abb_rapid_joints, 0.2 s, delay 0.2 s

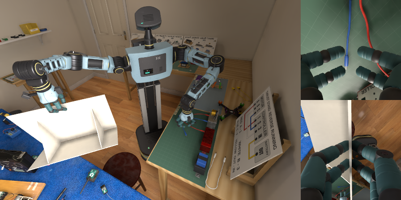R joints 150 63 -141 63 -74 115 -10, 405 -550 391, -17 0 -99, -99 0 17, 0, tips 19 -6 130, 19 6 130, -19 6 130, -19 -6 130. L joints 89 31 -115 100 84 -65 -24, 439 106 40, 0 0 -100, 8 100 0, 16, tips 19 16 110, 19 -16 109, -19 -16 109, -19 16 109. Torso joints 721. Base. Camera 1009 -254 800, -76 18 -62, 29 96 -8
T_ROB_R: MoveAbsJ [150.4,63.3,-140.9,62.7,-74.0,115.4,-10.0], vmax, fine, tool0;
T_ROB_R: g_MoveTo 0.0;
T_ROB_R: Set_thumb [18.6,-6.1,130.0];
T_ROB_R: Set_index [18.6,5.8,129.9];
T_ROB_R: Set_middle [-18.6,5.8,129.8];
T_ROB_R: Set_ring [-18.6,-5.9,129.8];
T_ROB_L: MoveAbsJ [89.2,31.3,-115.2,100.2,84.4,-64.8,-24.1], vmax, fine, tool0;
T_ROB_L: g_MoveTo 16.4;
T_ROB_L: Set_thumb [18.6,16.5,109.6];
T_ROB_L: Set_index [18.6,-16.1,109.2];
T_ROB_L: Set_middle [-18.6,-16.4,109.1];
T_ROB_L: Set_ring [-18.6,16.1,108.8];
Set_torso [720.7];
Set_base [0.0,0.0,0.0];

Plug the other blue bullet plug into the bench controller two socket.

T_ROB_R: MoveAbsJ [150.5,63.3,-140.9,62.7,-74.0,115.5,-10.0], vmax, fine, tool0;
T_ROB_R: Set_thumb [18.6,20.4,113.7];
T_ROB_R: Set_index [18.6,-33.7,91.0];
T_ROB_R: Set_middle [-18.6,-34.7,87.1];
T_ROB_R: Set_ring [-18.6,33.6,92.1];
T_ROB_L: MoveAbsJ [88.6,29.8,-115.0,99.0,84.4,-64.8,-26.6], vmax, fine, tool0;
T_ROB_L: g_MoveTo 16.2;
T_ROB_L: Set_thumb [18.6,16.5,109.5];
T_ROB_L: Set_index [18.6,-16.8,109.3];
T_ROB_L: Set_middle [-18.6,-17.1,109.2];
T_ROB_L: Set_ring [-18.6,16.0,108.9];
Set_base [0.0,-0.1,0.0];
